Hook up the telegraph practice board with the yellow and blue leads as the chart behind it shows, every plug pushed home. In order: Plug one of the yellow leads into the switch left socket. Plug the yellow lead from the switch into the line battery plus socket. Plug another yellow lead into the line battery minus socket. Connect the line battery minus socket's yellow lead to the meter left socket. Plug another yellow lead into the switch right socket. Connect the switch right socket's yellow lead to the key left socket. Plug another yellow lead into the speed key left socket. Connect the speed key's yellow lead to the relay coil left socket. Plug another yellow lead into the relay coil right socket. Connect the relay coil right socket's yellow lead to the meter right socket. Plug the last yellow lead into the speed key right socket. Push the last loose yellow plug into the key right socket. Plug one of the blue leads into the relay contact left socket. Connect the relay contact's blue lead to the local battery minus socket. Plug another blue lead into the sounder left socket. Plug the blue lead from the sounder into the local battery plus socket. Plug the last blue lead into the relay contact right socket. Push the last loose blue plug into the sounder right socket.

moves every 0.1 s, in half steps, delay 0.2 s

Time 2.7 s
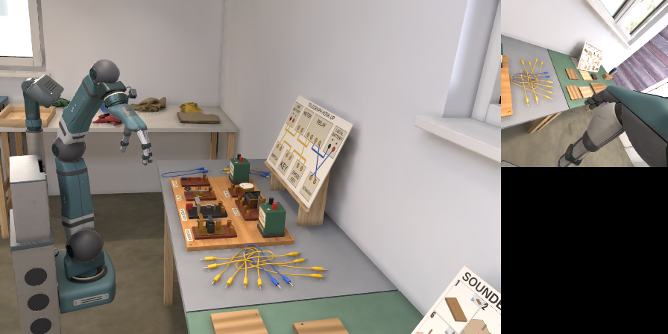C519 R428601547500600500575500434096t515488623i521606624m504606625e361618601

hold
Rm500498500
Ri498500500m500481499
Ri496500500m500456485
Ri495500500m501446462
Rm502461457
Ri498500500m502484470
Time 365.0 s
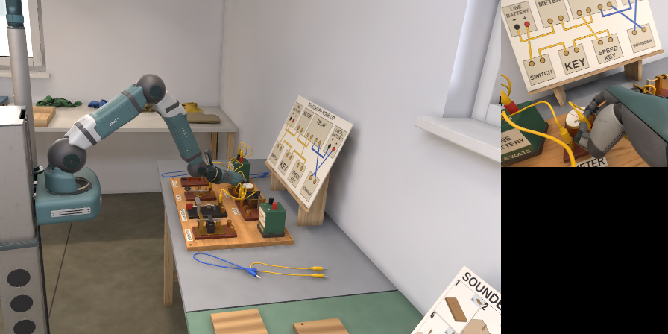C519 R500671685520556581597502475000t517536606i519556608m507545563e423569623

R499504503
R499506503
hold
hold
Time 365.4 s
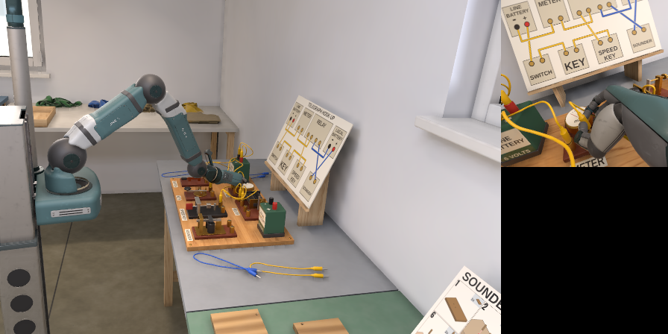C519 R500672685520556581597502475000t517536606i519556608m507545563e423569623

hold
R499502503
R499498503
R499494503
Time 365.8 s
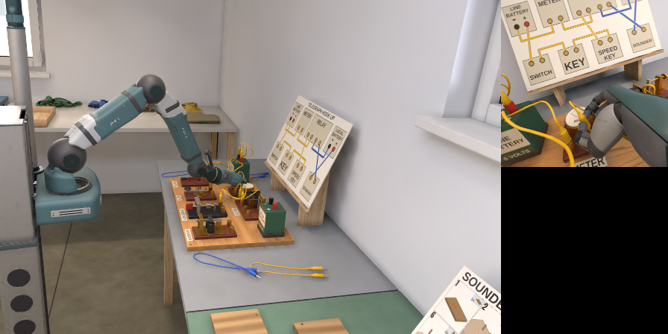C519 R500672685520556581597502475000t517536606i519556608m507545563e423569623

R500492504
R502494504
R503496505
R502500504
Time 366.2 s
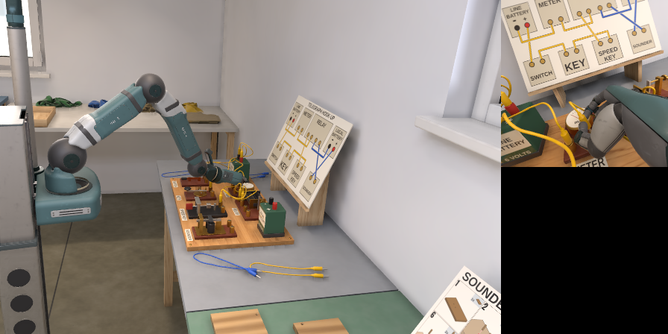C519 R500671685520556581597502475000t517536606i519556608m507545563e423568623

R501504502
R500506500
R500508500
R500510500
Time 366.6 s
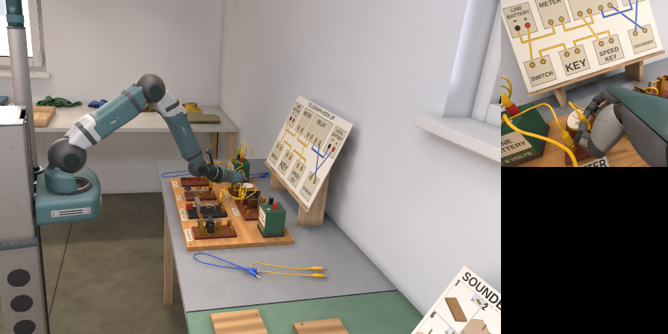C519 R500671686520555581597502475000t517536606i519556608m507545563e423569623

hold
hold
R499504498
R499502498
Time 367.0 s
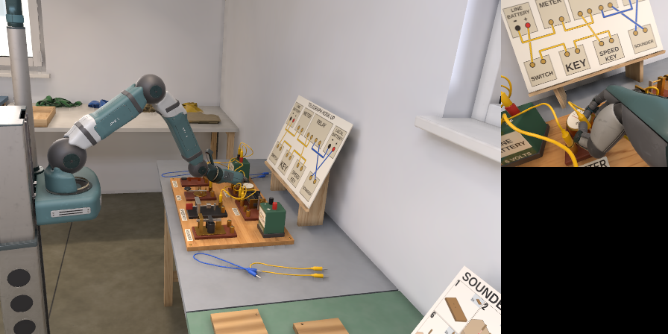C519 R501671686520555581597502475000t517536606i519556608m507545563e423569623

R499498498
R497496499
R495498498
R490500499
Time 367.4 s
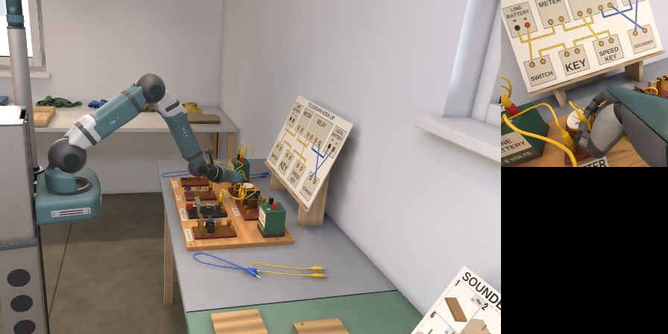C519 R500670685520556581597502475000t517536606i519556608m507545563e423569623

R493502499
R498506501
R500508500
R500506500
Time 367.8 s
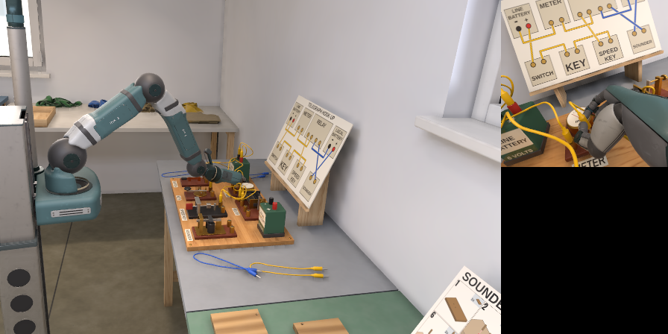C519 R499671685520555581597502475000t517536606i519556608m507545563e423568623

R500504500
R500504500
hold
hold
R500504500
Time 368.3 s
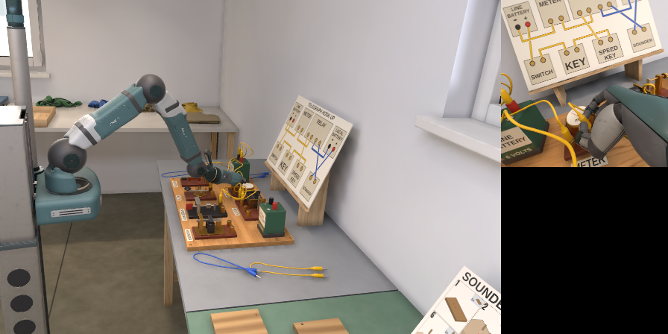C519 R499672685520555581597502475000t516536606i519556608m507545563e423569623

R500506500
hold
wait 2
R499504498t503518490i503482488
R500502496
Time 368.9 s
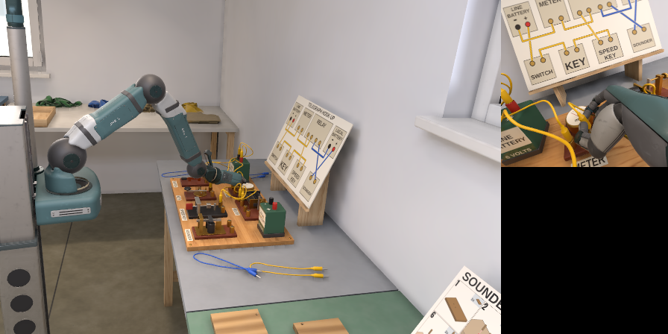C519 R499672685520555581597502475000t516536606i519556608m507545563e423569623

R499502494t503517491i503483489
R498502492
R499504494
R499504494t503516491i503484489
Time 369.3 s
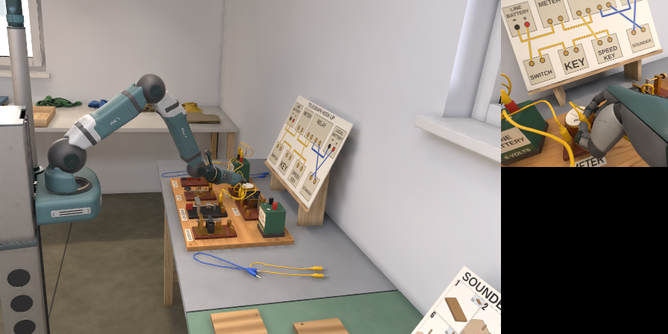C519 R499672685520556581597502475000t517536606i519556608m507545563e423569623

R498504496501500502500
hold
R499502498500500500500
hold
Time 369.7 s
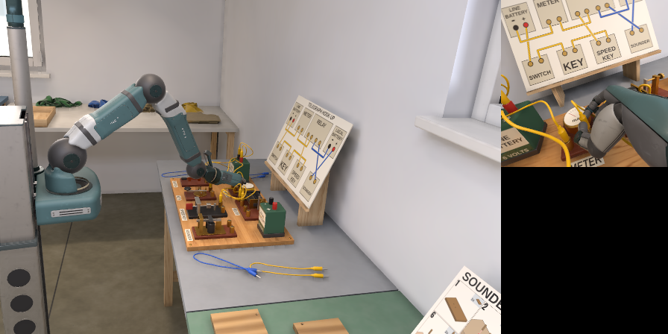C519 R499672684521555581597502474000t517535606i519556609m507545563e423569623

hold
Rt503519489i504482487
R497504499i504481487
R497506499
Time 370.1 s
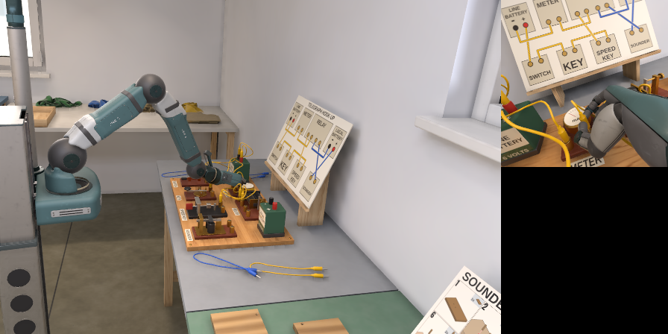C519 R499672684521555581597502474000t517535606i519556609m507545563e423569623

R499508498
R499510498
R496514497
R497516499
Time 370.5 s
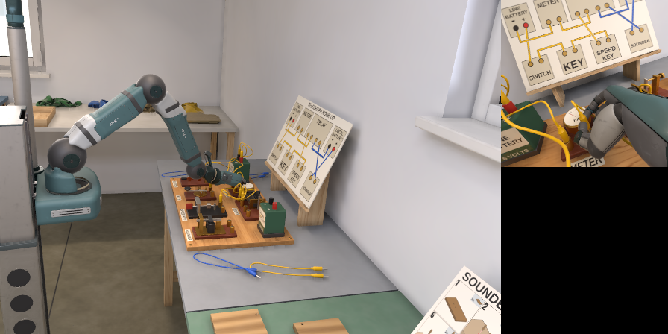C519 R499672684521555581597501474000t517535606i519556609m507545563e424569623

R497512499
R497508499
hold
hold
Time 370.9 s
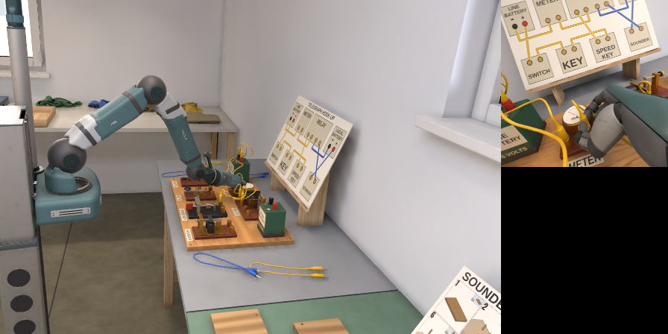C519 R499673684521555581597501474000t517536606i519556609m507545563e424570623

R497512499
R497514499
R499516498
hold
R498514501
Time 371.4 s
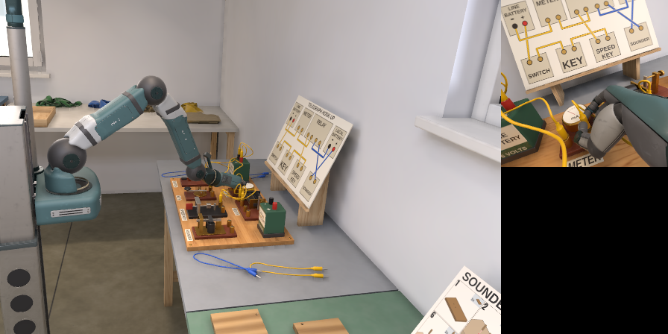C519 R499674684521555581597501474000t517536606i519556608m507545563e424570623

R498514501
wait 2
R498506501
R497502499
R498500501
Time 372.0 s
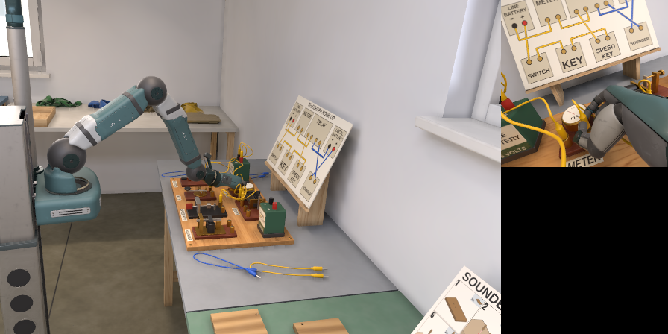C519 R499674684521555581597501474000t518536606i519556608m507545563e425571624

hold
hold
Rt503518490i504483488
Rt503517491i504483489
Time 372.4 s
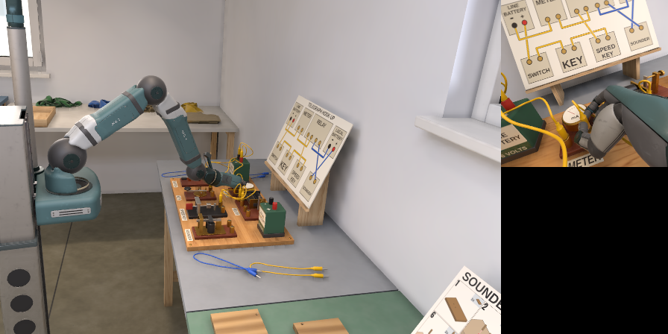C519 R499674684521555581597502474000t517536606i518556608m507545563e424570623

Rt503512494i503488492m500500502
Rt502503499i501499497m500499506
Rt501495502i499506499m500499510
Rt501494502i499507499
Rt500494501i499506500m500500505
Rt500498499i500503500
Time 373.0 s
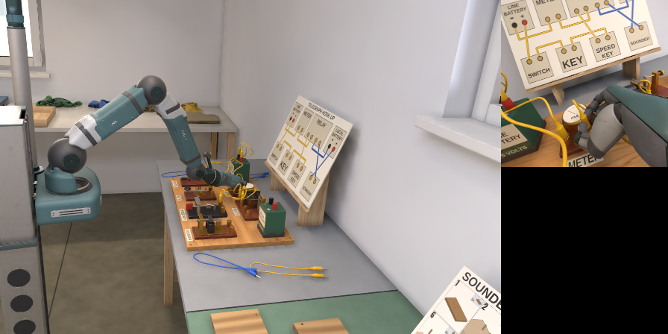C519 R499674684520555581597502474004t517533607i518560607m507543571e424570623

Rt500500499i500500501
hold
Ri500499500
R499498498
R499492498502500499500
R499484498
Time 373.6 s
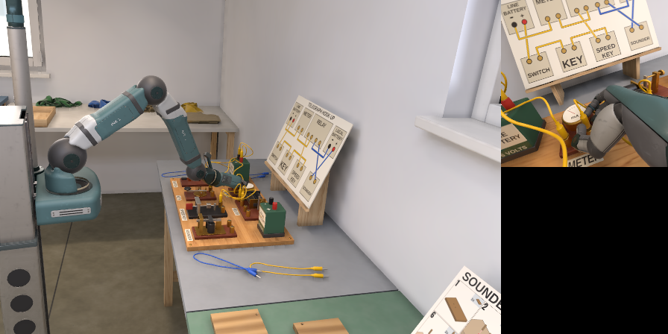C519 R499674684520555581597502474008t518530606i518564608m507543574e424570623

R500480500502500499500
R500478500503500496500
R499478498
R499482498
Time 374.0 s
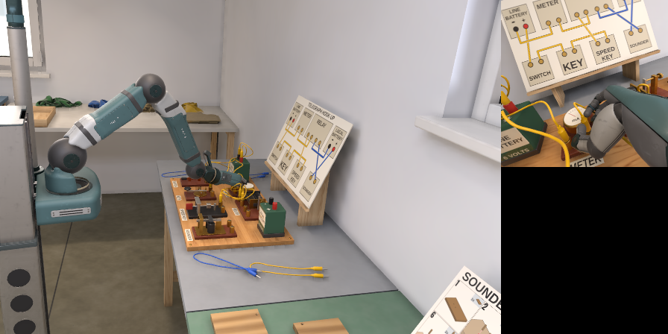C519 R499671683521555581597501474008t518530606i518563608m507543574e423568623

R499490498502500499500
hold
hold
Rt500505500i500495500
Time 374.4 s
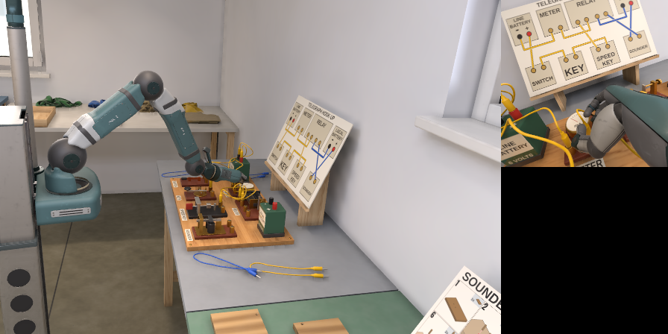C519 R499667683522553582597500474008t518530606i518563608m507543574e422566622

hold
Ri501495500
Ri501495500
Rt500501500i501495500
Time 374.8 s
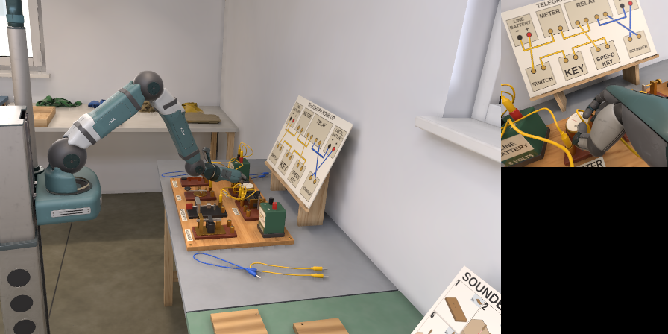C519 R499667683522553582596500474002t518534606i518559608m507543574e422566622

Rt500502500i500495500
Rt500503500i500495500
Rt500503500i500501500
Rt500503500
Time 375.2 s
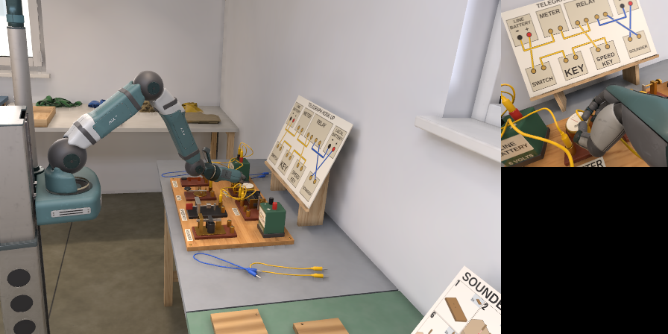C519 R499667683522553582596500474000t518536606i519554608m507543574e422566622

Rt500504499
Rt500505500
Rt500503498i500496498
Rt501509494i502489494m500500498
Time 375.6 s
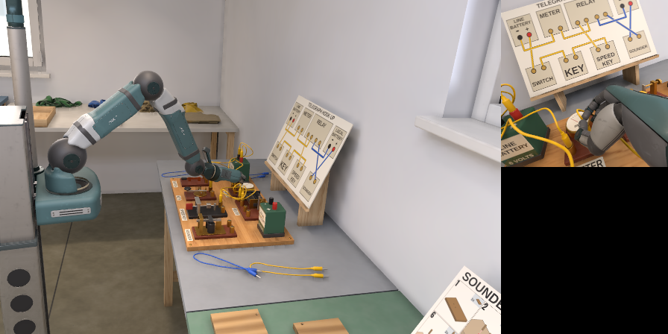C519 R499667683522553582597500474000t518539607i519556608m507543574e422566622

Rt502511492i503487492m500500497
R502502499i502488493m500500497
R501506497m500500497
R499510498t501508495i502491495m500500497
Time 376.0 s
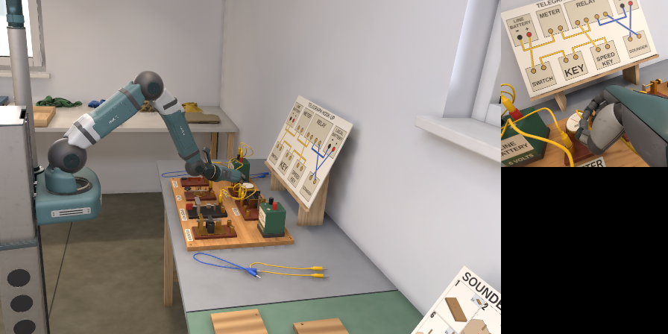C519 R499667683522553582596500474000t518540606i519554608m507544571e422566622

R499516498t500505497i501494497m500500497
R499520498t500503499i500496499
R497522499t499504498i499496498m499500500
R498526501t500503499m500500502
